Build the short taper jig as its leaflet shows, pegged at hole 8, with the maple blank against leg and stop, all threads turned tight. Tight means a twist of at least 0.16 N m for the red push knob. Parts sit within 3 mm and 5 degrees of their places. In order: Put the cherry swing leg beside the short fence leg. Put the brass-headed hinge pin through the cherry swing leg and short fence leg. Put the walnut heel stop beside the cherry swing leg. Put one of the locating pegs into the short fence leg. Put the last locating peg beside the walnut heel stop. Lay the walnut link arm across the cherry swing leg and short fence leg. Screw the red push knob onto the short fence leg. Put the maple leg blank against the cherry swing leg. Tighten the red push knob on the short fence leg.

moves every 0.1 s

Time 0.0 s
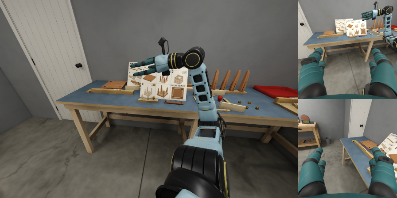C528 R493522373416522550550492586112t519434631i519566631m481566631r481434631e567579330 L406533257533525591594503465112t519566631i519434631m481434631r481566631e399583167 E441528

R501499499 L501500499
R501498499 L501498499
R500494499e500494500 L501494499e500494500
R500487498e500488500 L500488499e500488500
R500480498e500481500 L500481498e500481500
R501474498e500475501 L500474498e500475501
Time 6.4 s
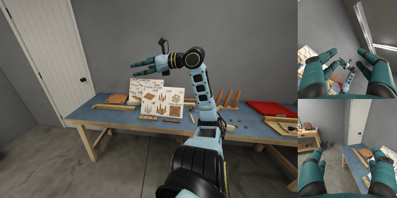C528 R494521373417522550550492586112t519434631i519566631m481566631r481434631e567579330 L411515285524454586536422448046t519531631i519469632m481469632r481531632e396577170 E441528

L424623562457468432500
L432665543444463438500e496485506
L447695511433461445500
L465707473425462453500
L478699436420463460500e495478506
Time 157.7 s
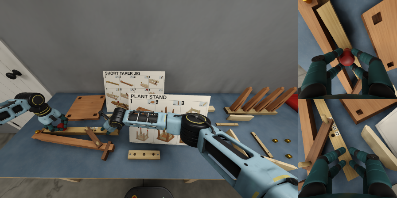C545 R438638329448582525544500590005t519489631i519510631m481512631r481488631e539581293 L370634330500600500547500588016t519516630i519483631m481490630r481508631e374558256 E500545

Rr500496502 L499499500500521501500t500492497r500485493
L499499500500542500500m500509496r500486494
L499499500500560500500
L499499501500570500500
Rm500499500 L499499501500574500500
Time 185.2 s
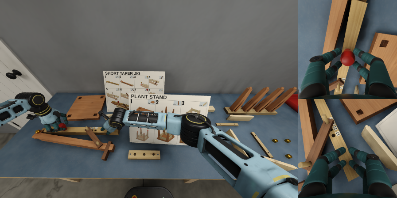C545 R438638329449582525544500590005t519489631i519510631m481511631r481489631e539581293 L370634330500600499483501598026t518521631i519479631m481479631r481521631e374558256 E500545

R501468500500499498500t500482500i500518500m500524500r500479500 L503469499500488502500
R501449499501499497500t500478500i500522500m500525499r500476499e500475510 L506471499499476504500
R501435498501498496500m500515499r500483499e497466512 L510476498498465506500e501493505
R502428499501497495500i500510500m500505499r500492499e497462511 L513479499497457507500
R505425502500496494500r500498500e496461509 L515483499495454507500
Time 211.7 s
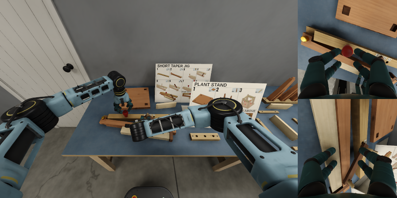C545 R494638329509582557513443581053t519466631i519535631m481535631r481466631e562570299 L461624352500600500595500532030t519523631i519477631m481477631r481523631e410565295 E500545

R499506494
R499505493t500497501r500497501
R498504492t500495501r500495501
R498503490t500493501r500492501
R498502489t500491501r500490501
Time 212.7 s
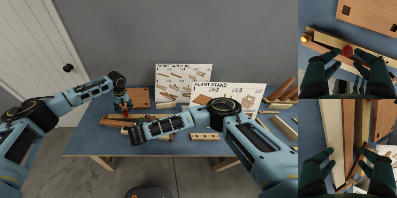C545 R493636325509582556513443581060t519459631i519535631m481535631r481460632e561569299 L461624352500600500595500532030t519523631i519477631m481477631r481523631e410565295 E500545

R503477499t500504500r500504500
R502482499t500506500r500506500
Rt500506500
hold
Rr500501499
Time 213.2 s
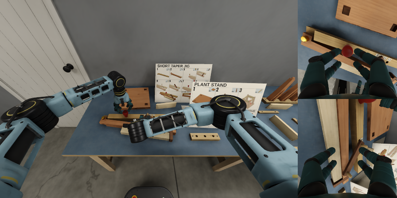C545 R494630325509582557513443581054t519465631i519535631m481535631r481464632e563567300 L461624352500600500595500532030t519523631i519477631m481477631r481523631e410565295 E500545

hold
hold
R513498509497504505500t500512500i500488500m500488501r500512500e518496499 L499493496499509503500t500488500i500512500m500511500r500488500
R527497519494509512500e538495496 L497488492498519506500
R542495531490515521500t500513499i500488500m500488500r500512500 L495489486498530509500t500497500i500505500m500506500r500495500
R551495537488519528500t500513500i500488500m500487500r500512500 L493495481499538511500t500496498i500507498m500507498r500493498
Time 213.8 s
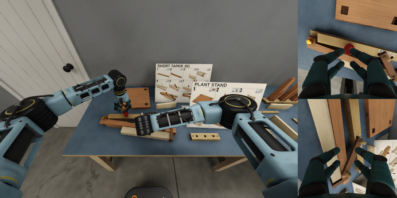C545 R500630330505585552525449582031t519477631i519524631m481524631r481475631e572565298 L460622351495600500598505517011t518514631i519486631m481486631r481514631e410564296 E500545

R555494540488522533500t500512500i500488500m500487500r500512500 L491501478500543513500t500497500i500503500m500503500r500497500
R556495541489524535500t500505500i500493500m500495500r500511500 L490505477501545514500t500496499i500505499m500504499r500495499
R557496541491524536500t500504500i500494500m500494500r500505500e564505461 L489508477502545514500t500494498i500508497m500508497r500492497e487495494
R557497541494524536500t500503499i500497499m500496499r500502499e555504460 L490510478504545513500t500501500i500499500m500499500r500501500e484495492
R552502537497521532500t500508497i500490496m500489496r500508496 L490511479505545512500t500499499i500502499m500502499r500498499e483495490
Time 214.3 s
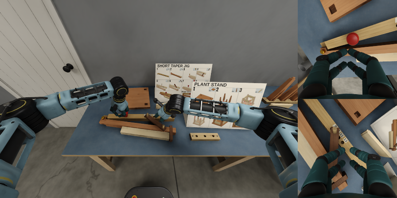C545 R520628345478588541566482573008t519488631i519513631m481512631r481487631e598567285 L455624343480597510589523460000t519509630i519493629m481492629r481507629e404562293 E500545

R543508530499517526500t500501500i500498500m500499500r500502500 L490512480507545512500t500502502i500496502m500497502r500504502
R529508520r500500501 L490512479508545510500
L490512479510546509500
R506502504501502503500 L489513479511546508500
R501501500t500499500 L488514479511546507500
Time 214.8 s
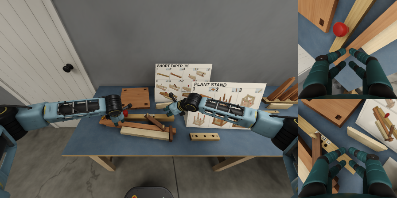C545 R531630354465582545578499563004t519490631i519510631m481511631r481489631e606569278 L451628336480591535546540421005t518511631i519489631m481489631r481511631e394562286 E500545

L488516479512545505500e464497462
L489517479512544503500
L491518481511540501500
L493517484510534500500
L495513489507523500500
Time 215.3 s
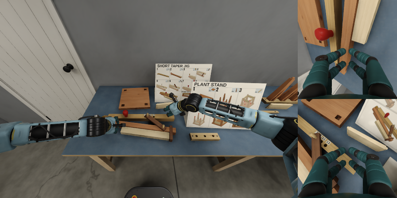C545 R531631354465582545578499563005t519489631i519510631m481511631r481489631e606569278 L448635330503584555496555416005t518511631i519489631m481489631r481511631e381562271 E500545

hold
hold
hold
hold
hold
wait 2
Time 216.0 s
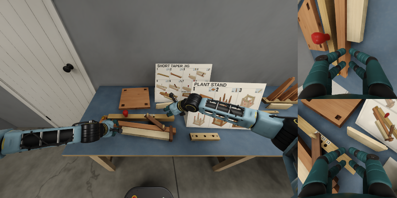C545 R531631354465582545578499563005t519489631i519510631m481511631r481489631e606569278 L447637329509582557487558419005t518511631i519489631m481489631r481511631e379562267 E500545

R499499499 L499499499
hold
hold
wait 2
R500506498499500501500 L502510499
R499513498 L503520500
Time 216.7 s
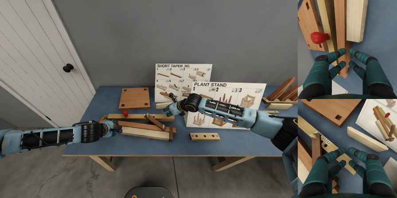C545 R531632354464582545578500562005t519489631i519510631m481511631r481489631e606569278 L447638329509582557487558419005t518511631i519489631m481489631r481511631e379562267 E500545

R499517498 L503528500
R499518499 L502529500
R500515499 L503523499
R500511498 L503515498
R500508498 L505507498
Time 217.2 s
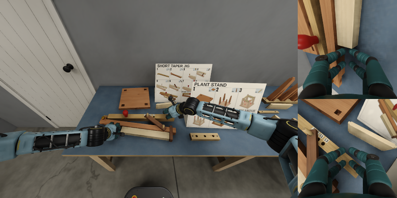C545 R531638353464582545578500563005t519489631i519510631m481511631r481489631e605572278 L448647329509582557487558419005t518511631i519489631m481489631r481511631e381566270 E500545

R500507499 L506503497
L504500495
L502500493
L500500491
L500500490
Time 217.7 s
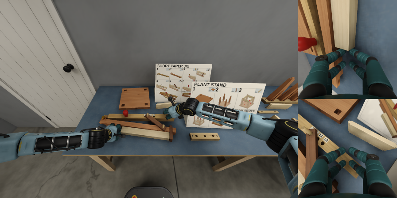C545 R531638354464582545578500563005t519489631i519510631m481511631r481489631e604573279 L449648327509582557487558419006t518511631i519489631m481489631r481511631e382567271 E500545

L499500490
L499499490
L496497492
L493494495e495494493
L494485497e492488492
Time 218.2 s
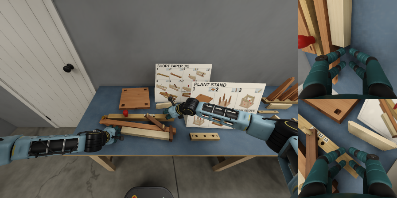C545 R531638354464582545578500563005t519489631i519510631m481511631r481489631e604573279 L448647324509582557487558419006t518511631i519489631m481489631r481511631e380567268 E500545

L497476499
Rr500500501 L500470499
L501470500
L501478499
Rm500500501r500499501 L501487500
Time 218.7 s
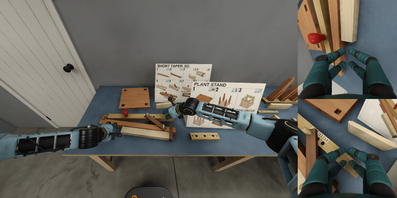C545 R531638354464582545578500563005t519489631i519510631m481511631r481489631e604573279 L447637324509582557487558419006t518511631i519489631m481489631r481511631e378562265 E500545

L501494500
hold
hold
hold
L501506508
L502512515
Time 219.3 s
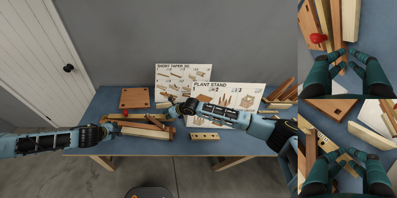C545 R531638354464582545578500563005t519489631i519510631m481511631r481489631e604573279 L447637325509582557487558419006t518511631i519489631m481489631r481511631e378562266 E500545

L502519517
L502523514
Rm500501501 L502525508
L501524504
L503518501
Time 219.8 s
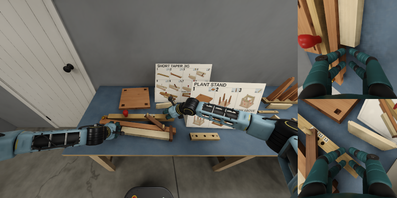C545 R531638354464582545578500563005t519489631i519510631m481511631r481489631e604573279 L448646330509582557487557419006t518511631i519489631m481489631r481511631e381566270 E500545

L504511499
L505505499
Rm500501500 L506502498
L504500496
L502500494e500498501
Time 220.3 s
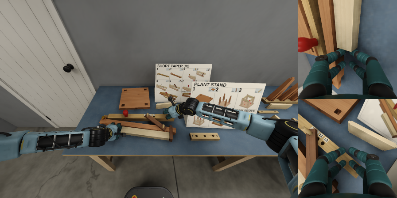C545 R531638354464582545578500563005t519489631i519510631m481511631r481489631e604573279 L450648329508582557487558419006t518511631i519489631m481489631r481511631e383568272 E500545

L501500492
L501500491
Rm500501501 L500500490t500501499
Rr500498501 L499499490
L496498492i500501500
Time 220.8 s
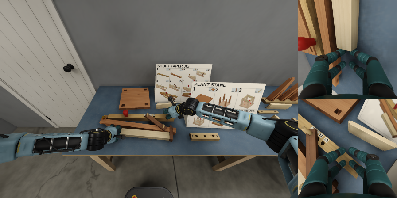C545 R531638354464582545578500563005t519489631i519510631m481511631r481489631e604573279 L449648326509582557487558419007t518511631i519488631m481489631r481511631e382567270 E500545

L493495494
L494486497
L496476498t500500501
L499470499
L500469500
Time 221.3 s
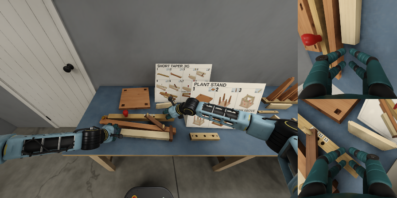C545 R531638354464582545578500563005t519489631i519510631m481511631r481489631e604573279 L447641324509582557487558419006t518512631i519489631m481489631r481511631e379564267 E500545

L501477500
hold
Rr500498500
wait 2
Rr500498501
L500498500500499500500t500505500i500494500m500494500r500506500
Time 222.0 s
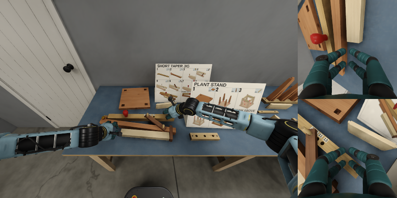C545 R531638354464582545578500563005t519489631i519510631m481510631r481488631e604573279 L448636324509582557487558419006t518512631i519489631m481489631r481511631e378562265 E500545

L502492502498491500500t500512500i500488500m500488500r500512500
L503485506495481500500e512497523
Rm500502501r500499501 L507481511491470499500e521497537
L509480516489462498500e530496546
Rm500503501 L511481520487457497500i500498500
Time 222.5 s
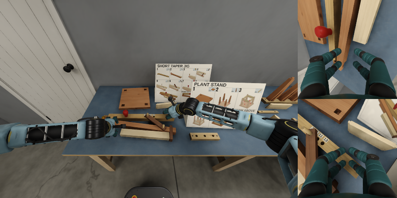C545 R531638354464582545578500563005t519489631i519510631m481511631r481489631e604573279 L449631327495586551510551415029t518523631i519478631m481477631r481523631e383562274 E500545

L512483521487455496500
L513485522487455494500
L512488522488455493500
L512490522489454491500e532503527
L511491522491454490500e530502523
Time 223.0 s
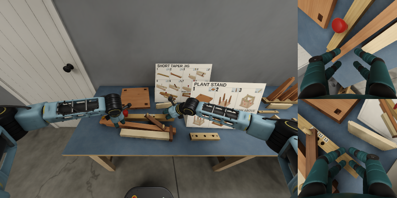C545 R530638354464582545578500563005t519489631i519510631m481511631r481489631e604573279 L452626335478594526562534430030t518523631i519477631m481477631r481523631e396562288 E500545

L511492522492455489500e527503519
L510492523494455488500e523503515
L510493523495455487500
L510494524497455487500
Rm500503502r500498502 L510495525498455486500
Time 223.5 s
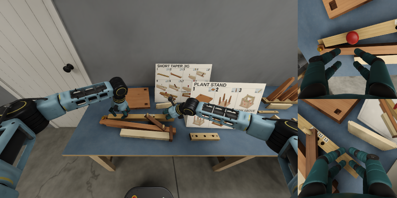C545 R530638354464582545578500563005t519489631i519510631m481511631r481489631e604573279 L457624344484599505596516478030t518523631i519477631m481477631r481523631e405564294 E500545

L510497525500456486500
L509501524501460488500
L508505520502467490500
L506505513502478493500
Rr500497501 L503503507
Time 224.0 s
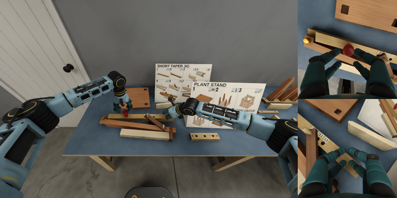C545 R530638354464582545578500563005t519489631i519510631m481511631r481489632e604573279 L461624352499600500596501528030t518523631i519477631m481477631r481523631e410567296 E500545

hold
hold
L500500500500499500500
Rm500503501
hold
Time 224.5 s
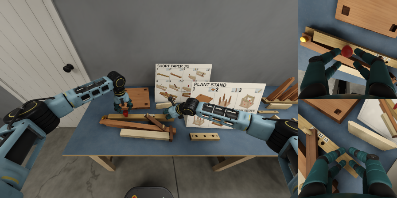C545 R530638354464582545578500563005t519489631i519510631m481511631r481489631e604573279 L461625353500600501595499532030t518523631i519477631m481477631r481523631e410567296 E500545

Rr500497500 L500501499t500498500i500501500m500501500r500499500
L499507499t500495498i500507498m500506498r500494498
L499513499t500499500i500501500m500501500r500499500e502502501
L499517499500500501500t500499500i500501500m500501500r500499500
Rr500498501 L500519499t500501501m500499501
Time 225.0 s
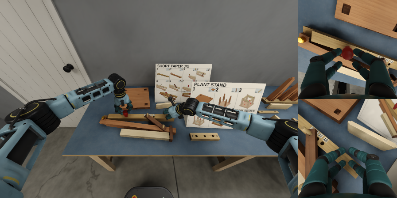C545 R531638354464582545578500563005t519489631i519510631m481510631r481488631e604573279 L461628353500600500595500532025t518521631i519479631m481479631r481521631e410568295 E500545

L500519499
Rm500504501 L500518500500500500500
L500513500
hold
R500504499m500504502r500498502
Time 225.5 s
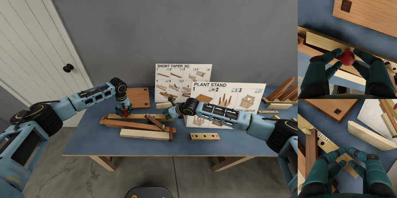C545 R530638354464582545578500563005t519489631i519510631m481511631r481489631e604573279 L461634353500600500595500533026t518521631i519479631m481479631r481521631e411570295 E500545

Rm500504502
L500500499
hold
Lt500494499i500504500m500505500r500496500
hold
Lt500494500i500504500m500505500r500496500
Lt500501500i500504500m500505500r500496500
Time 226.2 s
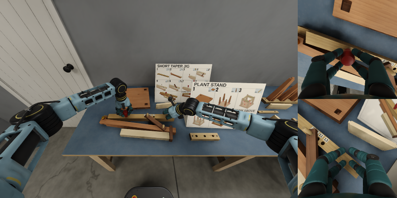C545 R530638354464582545578500563005t519489631i519510631m481511631r481489631e604573279 L461634353500600500595500533018t518517631i519483631m481483631r481517631e411570295 E500545

Li500505500m500505500r500496500
Li500499500m500505500r500496500
Lt500496499i500503499m500503499r500498499
Lt500491498i500508497m500507497r500493497
Rr500496501 L500500500500503500500t500491497i500511496m500508496r500491496
L500499500500522500500t500493498m500508496
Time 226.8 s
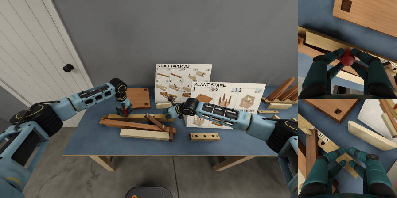C545 R530638354464582545578500563005t519489631i519510631m481511631r481489631e604573279 L461634353500600500595500532013t519515631i519486631m481487631r481514630e411570295 E500545

L500499500500543500500
L500499500500561500500r500492497e500496501
L500499500500569500500i500510496m500509496r500491497
L500499499500572500500t499494497i500511495m500510495r500490496
L500499499500573500500t499493497i500513495m500512495r500489495e500493502
